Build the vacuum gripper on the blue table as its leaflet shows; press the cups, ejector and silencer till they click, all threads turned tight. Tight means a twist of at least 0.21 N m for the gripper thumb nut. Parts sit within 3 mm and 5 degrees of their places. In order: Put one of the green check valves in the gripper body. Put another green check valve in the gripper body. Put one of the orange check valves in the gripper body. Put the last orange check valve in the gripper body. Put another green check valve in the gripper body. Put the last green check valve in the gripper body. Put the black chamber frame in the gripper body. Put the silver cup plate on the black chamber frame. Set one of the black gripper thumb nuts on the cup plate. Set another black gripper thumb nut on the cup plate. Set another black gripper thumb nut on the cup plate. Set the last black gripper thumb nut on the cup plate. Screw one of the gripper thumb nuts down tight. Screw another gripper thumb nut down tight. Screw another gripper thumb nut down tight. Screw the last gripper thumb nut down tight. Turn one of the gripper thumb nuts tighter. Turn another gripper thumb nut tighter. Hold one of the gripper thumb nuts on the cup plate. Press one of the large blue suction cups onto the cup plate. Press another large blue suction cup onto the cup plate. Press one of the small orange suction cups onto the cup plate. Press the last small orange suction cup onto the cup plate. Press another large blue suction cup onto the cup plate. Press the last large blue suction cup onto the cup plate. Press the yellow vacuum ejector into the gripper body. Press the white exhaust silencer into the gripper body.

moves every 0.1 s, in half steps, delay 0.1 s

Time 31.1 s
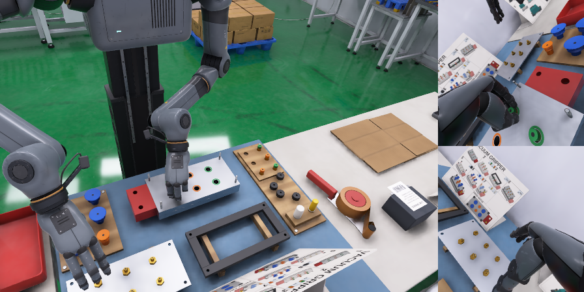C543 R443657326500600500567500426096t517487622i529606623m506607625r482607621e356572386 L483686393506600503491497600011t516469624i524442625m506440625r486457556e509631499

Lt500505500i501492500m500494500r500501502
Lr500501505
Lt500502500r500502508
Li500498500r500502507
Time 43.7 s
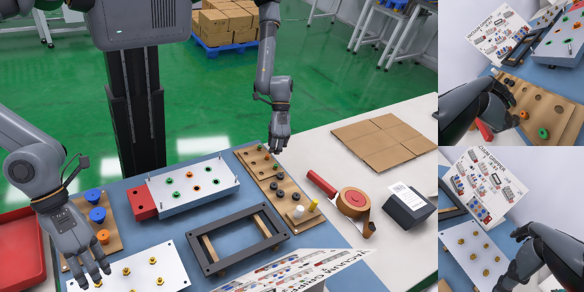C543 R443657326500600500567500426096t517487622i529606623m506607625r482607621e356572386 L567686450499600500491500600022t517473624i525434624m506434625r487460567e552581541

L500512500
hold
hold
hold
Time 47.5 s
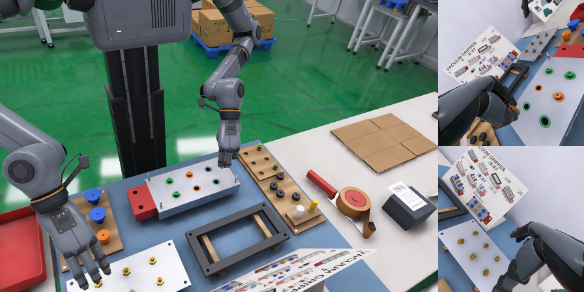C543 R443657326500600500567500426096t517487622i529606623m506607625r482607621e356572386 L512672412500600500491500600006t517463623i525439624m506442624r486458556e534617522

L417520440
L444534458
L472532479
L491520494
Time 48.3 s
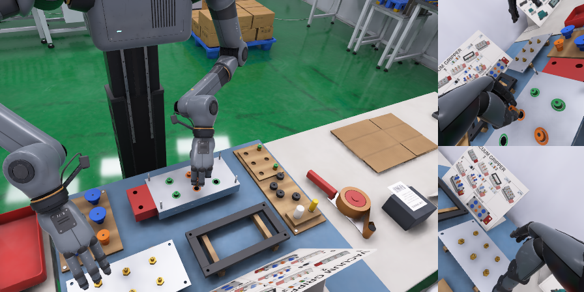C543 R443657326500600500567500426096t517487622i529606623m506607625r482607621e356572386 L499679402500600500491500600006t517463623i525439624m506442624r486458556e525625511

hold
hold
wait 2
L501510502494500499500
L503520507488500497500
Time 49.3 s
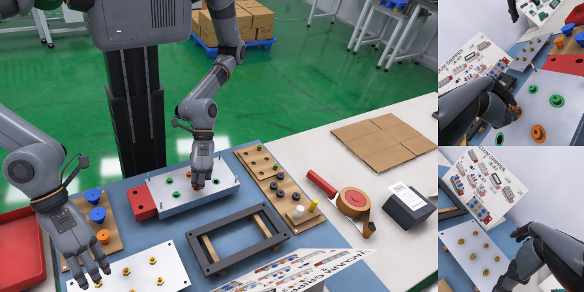C543 R443657326500600500567500426096t517487622i529606623m506607625r482607621e356572386 L499683402501600495491505599006t517463623i525439624m506442624r486458556e523625514

L500502500
hold
hold
hold
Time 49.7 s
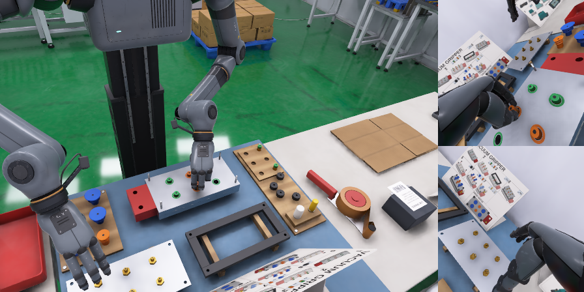C543 R443657326500600500567500426096t517487622i529606623m506607625r482607621e356572386 L499684402501600495491505599006t517463623i525439624m506442624r486458556e523625514

hold
L500508500e505500497
L500514500
L500512500
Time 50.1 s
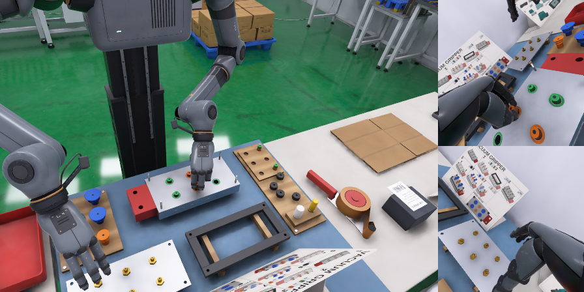C543 R443657326500600500567500426096t517487622i529606623m506607625r482607621e356572386 L499685402501600495491505599006t517463623i525439624m506442624r486458556e524625513

L500504500t502487495i499508497m500506497
Lt501495499i500503499m500502499
Lt500501500i500499500m500499500
Lt500501500i500499500
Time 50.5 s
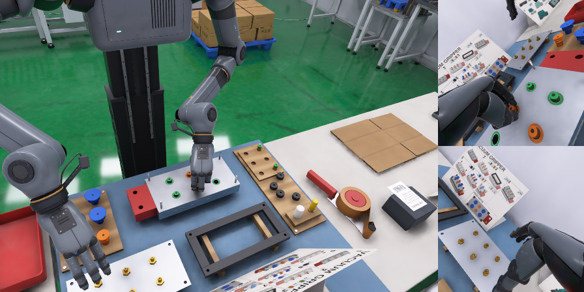C543 R443657326500600500567500426096t517487622i529606623m506607625r482607621e356572386 L499686402501600495491505599007t517464624i525439624m506441624r486458556e524626513

Lt500502500i500498500m500498500
Lt500502500i500498500m500498500
Lt500507500i500495500m500494500r500501502
Lt500508500i500495500r500501505
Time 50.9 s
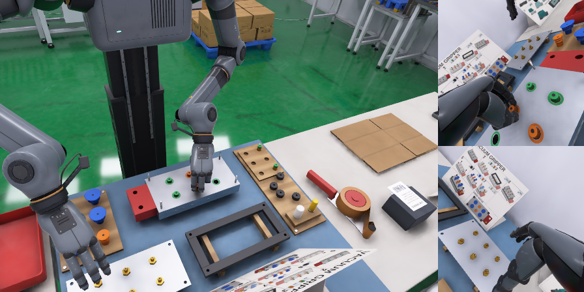C543 R443657326500600500567500426096t517487622i529606623m506607625r482607621e356572386 L499686402501600495491505599012t517466624i525436625m506439624r486458556e524626513

Lt500508500i500497500r500502506
Lt499506500i500501500m500499500r500502506
Lt499504500r500501505
Lr500500504
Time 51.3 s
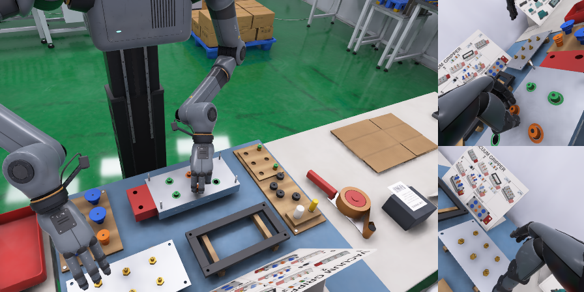C543 R443657326500600500567500426096t517487622i529606623m506607625r482607621e356572386 L499686402501600495491505599023t517473623i525433625m506434624r487460563e524626513

hold
hold
L500484500
L503468503t500500501
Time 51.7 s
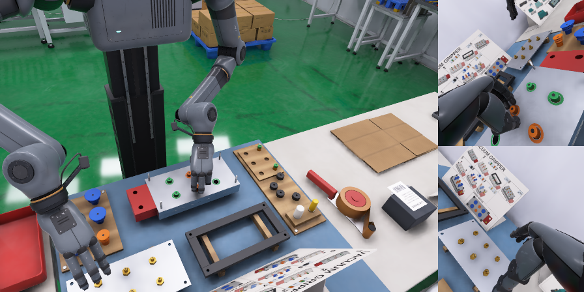C543 R443657326500600500567500426096t517487622i529606623m506607625r482607621e356572386 L499686402501600495491505600024t517475623i525434625m506434624r487460566e524625513

L513454513t500498500
L528450529t500497500
L555462554
L577482577502500500500
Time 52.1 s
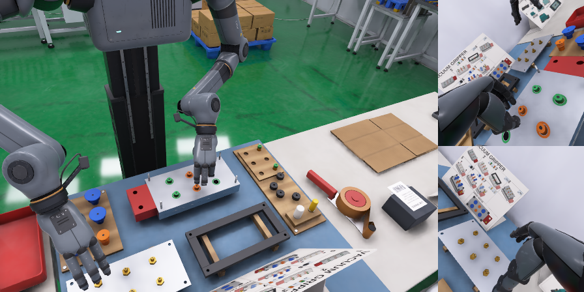C543 R443657326500600500567500426096t517487622i529606623m506607625r482607621e356572386 L504676406501600495491505599022t517473624i525434625m506434624r487460566e529620521

L586494588e551424580
L588500588502500500500
L588502588504500499500
L588502588
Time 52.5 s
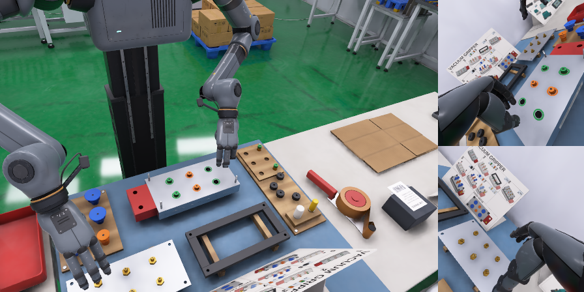C543 R443657326500600500567500426096t517487622i529606623m506607625r482607621e356572385 L522675425501600496491504600021t516472624i525434625m506434624r487460566e539603538

L588500588504500501500
L590502589
L590506589
L590512589502500499500
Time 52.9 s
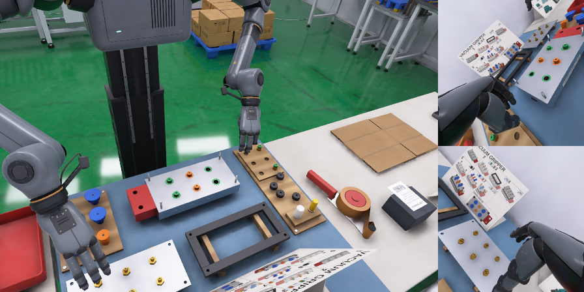C543 R443657326500600500567500426096t517487622i529606623m506607625r482607621e356572386 L542675444500600498492502600021t516472624i525434625m506434624r487460566e544581548

L583524583504500499500
L574538573
L550548549
L525550524
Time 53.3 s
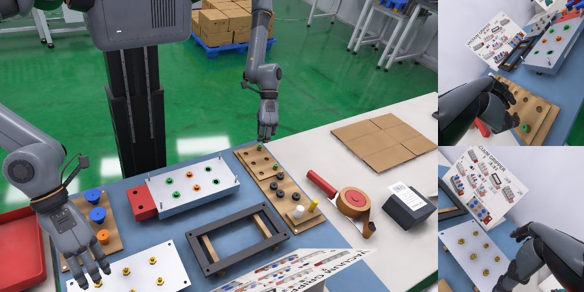C543 R443657326500600500567500426096t517487622i529606623m506607625r482607621e356572386 L558681461500600500492500600021t516472624i525434625m506434624r487460566e545574549

L508536508
L501520502
L500508500
hold
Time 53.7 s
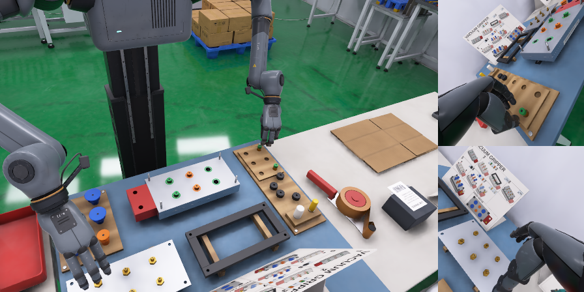C543 R443657326500600500567500426096t517487622i529606623m506607625r482607621e356572386 L560687463500600500492500600021t516472624i525434625m506434624r487460566e545578549

hold
hold
hold
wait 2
L494514501
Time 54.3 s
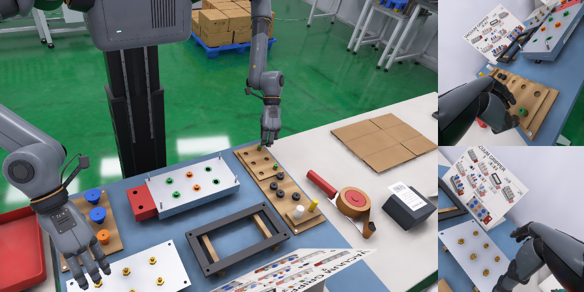C543 R443657326500600500567500426096t517487622i529606623m506607625r482607621e356572386 L560688463500600500491500600021t516472624i525434625m506434624r487460566e545578549

L490528500502498500500
L488532497
L490528498t500497500i500503500m500503500
L494518501t500495500i500505500m500505500
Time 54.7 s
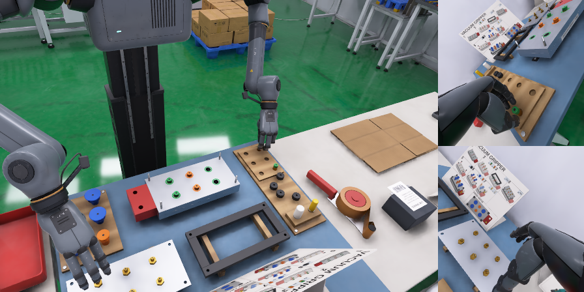C543 R443657326500600500567500426096t517487622i529606623m506607625r482607621e356572386 L558694463500600501491499600021t516472624i525435625m506435624r487460566e543584548

L498508501
L500502500t500496500i500505500m500505500
Lt500496500i500505500m500505500
Lt500496500i500505500m500505500
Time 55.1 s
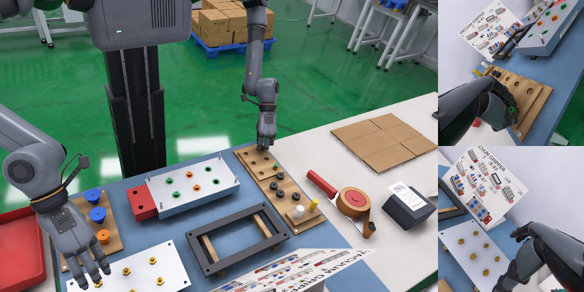C543 R443657326500600500567500426096t517487622i529606623m506607625r482607621e356572386 L558695463500600501491499600010t516467624i525440625m506441625r487460566e542585548

Lt500499500i500501500m500501500
Lt501492497i500504498m500503498
Lt502485495i499507497m500506497r500500497
Lt503480492i499510496m500509495
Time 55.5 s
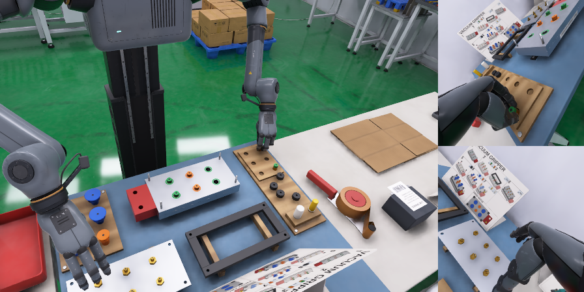C543 R443657326500600500567500426096t517487622i529606623m506607625r482607621e356572386 L558695463500600501491499600008t517466623i525441625m506442624r487460566e542585548

Lt502481493m500508496r500500497
Li499511496m500508496r500500497
Lt502483494r500500497
L500498500
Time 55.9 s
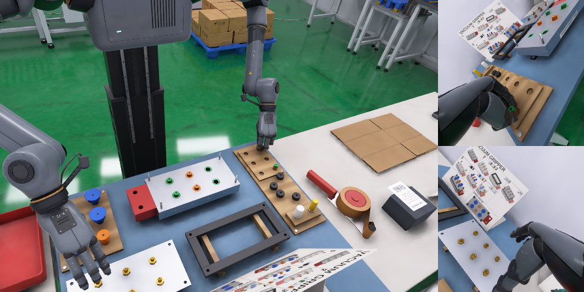C543 R443657326500600500567500426096t517487622i529606623m506607625r482607621e356572386 L558695463500600501491499600006t517465623i525441625m506443624r487460562e542585548

L500482500r500500497
L498462500
L489432493
L475410482r500499498
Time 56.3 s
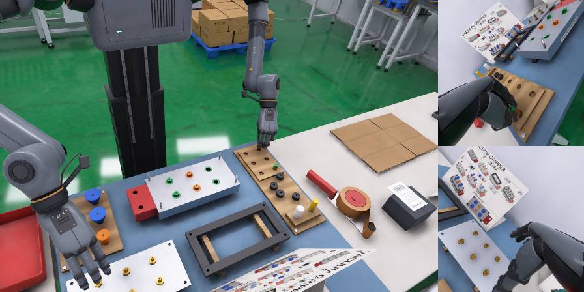C543 R443657326500600500567500426096t517487622i529606623m506607625r482607621e356572386 L557687462500600501491500600006t517465623i525441625m506443624r487460559e543578550

L450414460
L424434439
L407460425r500499499e501540486
L400480419e498572475
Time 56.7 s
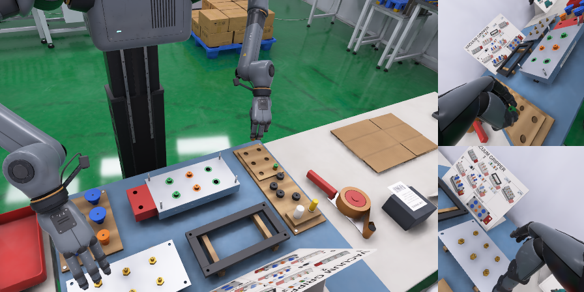C543 R443657326500600500567500426096t517487622i529606623m506607625r482607621e356572385 L542672451500600501490499600006t517465623i525441625m506443624r487459557e544577550

L398492417e483598467
L398498419e473610459
L396502418e466612445
L401506422e461604438
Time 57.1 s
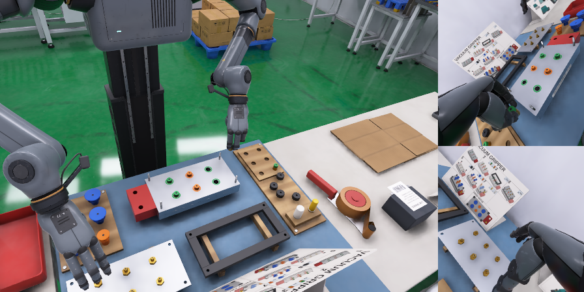C543 R443657326500600500567500426096t517487622i529606623m506607625r482607621e356572386 L520672433501600501491499600006t517465623i525441625m506443624r487458557e538600540

L422520439
L450536460500500502500
L476532480
L493520494
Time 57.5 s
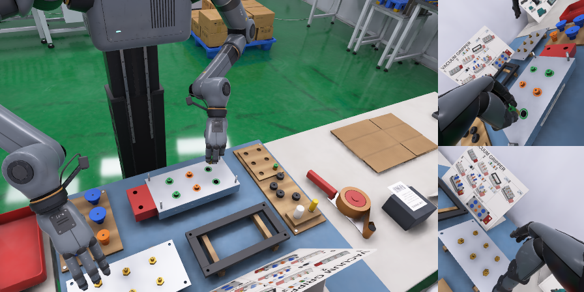C543 R443657326500600500567500426096t517487622i529606623m506607625r482607621e356572386 L508678423500600501491499600006t517465623i525441625m506443624r487458557e531613531

L500510502
hold
L500502500
hold
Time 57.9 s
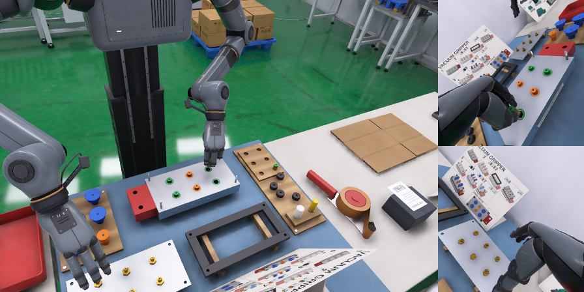C543 R443657326500600500567500426096t517487622i529606623m506607625r482607621e356572386 L508679423500600501491499600006t517465623i525441625m506443624r487458557e531614531

hold
hold
hold
L502510500492500498500
L500520502488500499500
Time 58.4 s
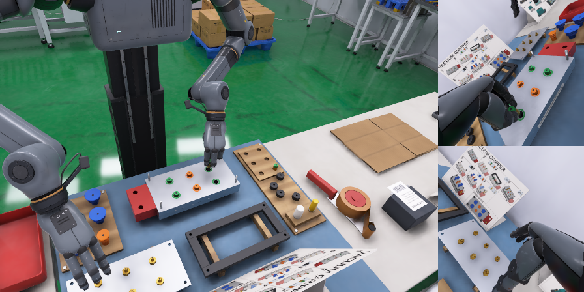C543 R443657326500600500567500426096t517487622i529606623m506607625r482607621e356572386 L508679423500600500491500600006t517465623i525441625m506443624r487458557e530614532

L499522504492500500500
L500516502496500499500
L500512500
hold
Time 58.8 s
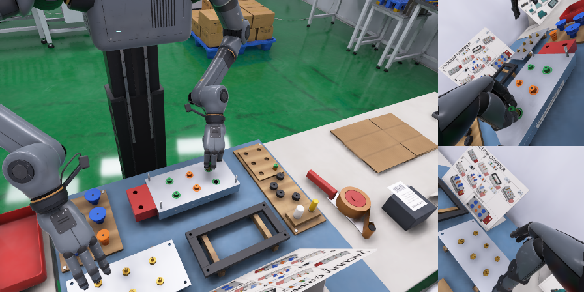C543 R443657326500600500567500426096t517487622i529606623m506607625r482607621e356572385 L508683423501600495491505599006t517465623i525441625m506443624r487458557e527614533

hold
hold
hold
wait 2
L500508500
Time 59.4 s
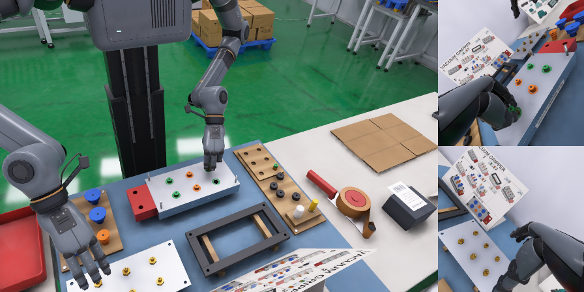C543 R443657326500600500567500426096t517487622i529606623m506607625r482607621e356572386 L508684423501600495491505599006t517465623i525441625m506443624r487458557e527614533

L500516500
L500512500
Lt501487496i499509497m500506498r500499500
Lt500496499i500503499m500502499
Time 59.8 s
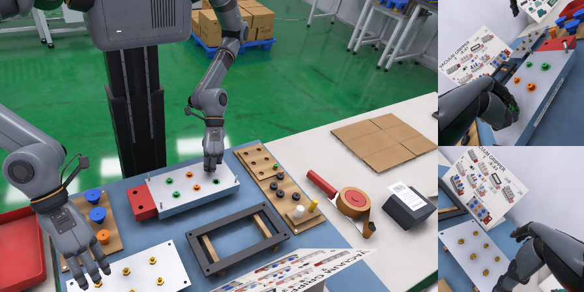C543 R443657326500600500567500426096t517487622i529606623m506607625r482607621e356572386 L508686423501600495491505599006t517465623i525441625m506443624r487458557e526615533

Lt500501500i500499500m500499500r500501500
Lt500501500m500499500r500501500
Lt500502500i500498500m500498500
Lt500502500i500498500m500498500
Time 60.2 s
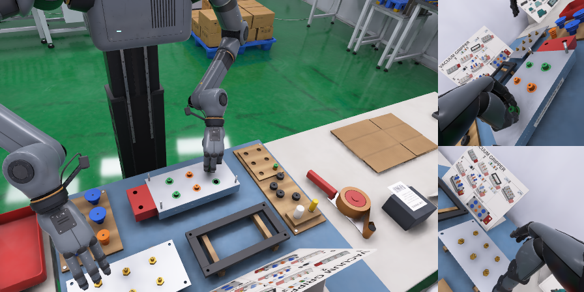C543 R443657326500600500567500426096t517487622i529606623m506607625r482607621e356572386 L508686423501600495491505599010t516466623i525439625m506441624r487458557e526615533

Lt500505500i501495500m500494500r500500502
Lt500506500m500494500r500501505
Lt501507500r500502506
Lt501506501m500498500r500501506
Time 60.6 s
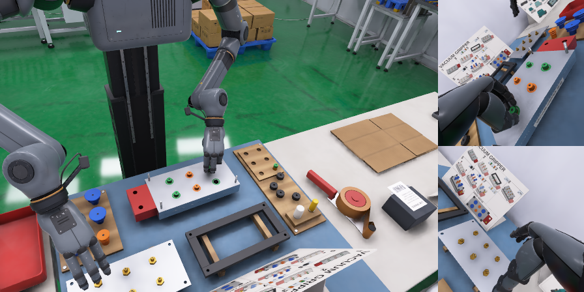C543 R443657326500600500567500426096t517487622i529606623m506607625r482607621e356572386 L508686423501600495491505599019t516471623i525435625m506435624r487459560e526615533

Lr500500505
Lt500503501
Lr500500502
Lr500500501
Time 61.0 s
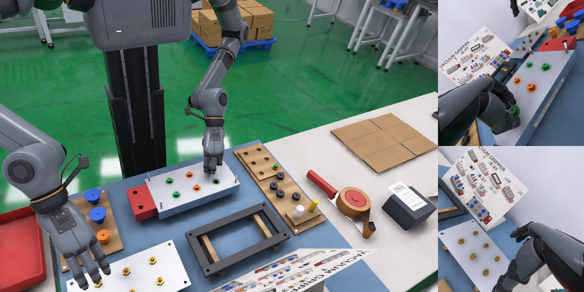C543 R443657326500600500567500426096t517487622i529606623m506607625r482607621e356572386 L508686423501600495491505599023t517474624i525434625m506434624r487460566e526615533

Lr500500501
L500498502
L500484502
L504466501t500499500
L524452503t500497500
L551448512
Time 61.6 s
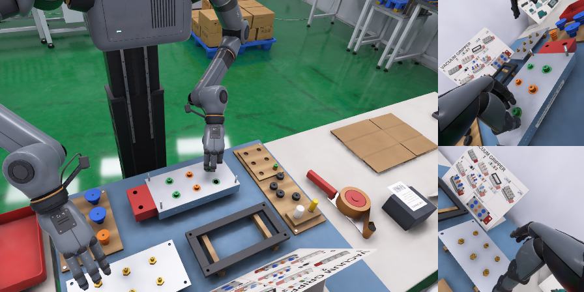C543 R443657326500600500567500426096t517487622i529606623m506607625r482607621e356572385 L509681423501600494491506599024t517475624i525434625m506434624r487460567e529612534

L586466520502500500500e570440516
L615486527504502501500
L631496528
L632498531502500500500
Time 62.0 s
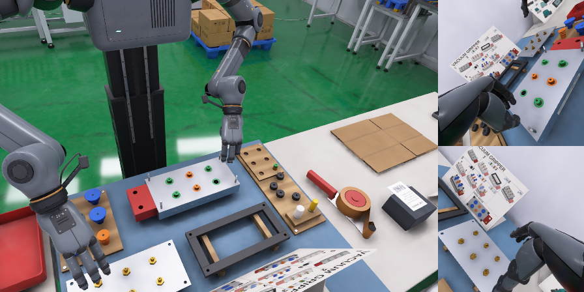C543 R443657326500600500567500426096t517487622i529606623m506607625r482607621e356572386 L529675428500600496491504600022t517472624i525434625m506434624r487460567e545597537

L631502530504500501500
L629506530
L627518529504500499500
L617532527
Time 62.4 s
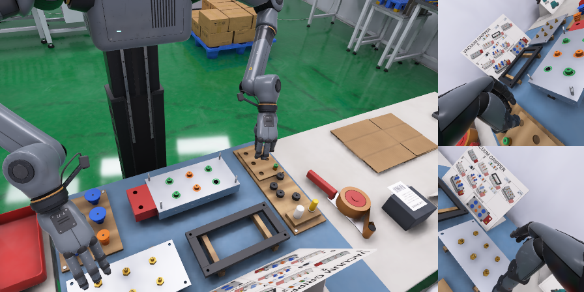C543 R443657326500600500567500426096t517487622i529606623m506607625r482607621e356572386 L557676434500600498492502600022t517472624i525434625m506434624r487460567e556581535

L586546520
L549552511
L519540506
L503522503
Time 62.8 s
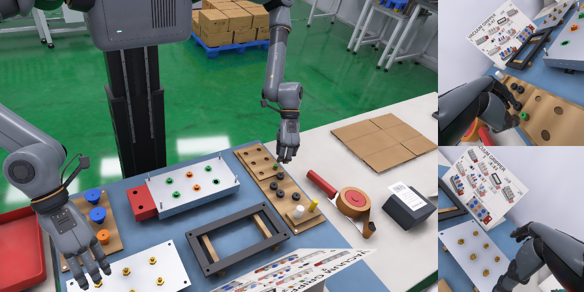C543 R443657326500600500567500426096t517487622i529606623m506607625r482607621e356572386 L573686438500600499491501600022t517472624i525434625m506434624r487460567e559582530

L498510500
hold
hold
hold
